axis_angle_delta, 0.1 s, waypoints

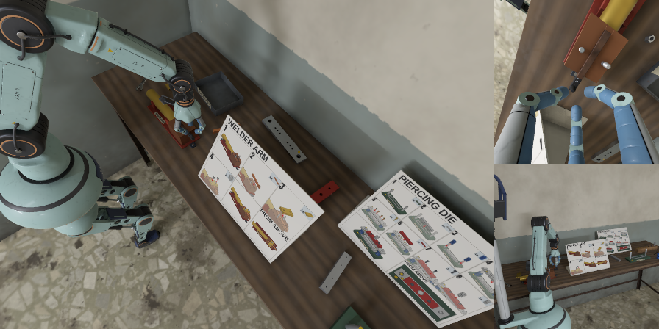R 427 -163 121, -1 1 -100, 100 7 -1, 30, tips 0 -23 146, 20 11 146, -20 11 147. Base. Camera 213 -737 930, 32 36 -88, 81 -59 6

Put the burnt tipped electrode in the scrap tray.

position: 0.0 -0.2 -2.9; rotation: 0.39 -0.46 0.79 0.3; gripper: 2.9; thumb: 0.0 0.0 0.0; index: 0.0 0.0 0.0; middle: 0.0 0.0 -0.1
base: 0.0 0.0 0.0
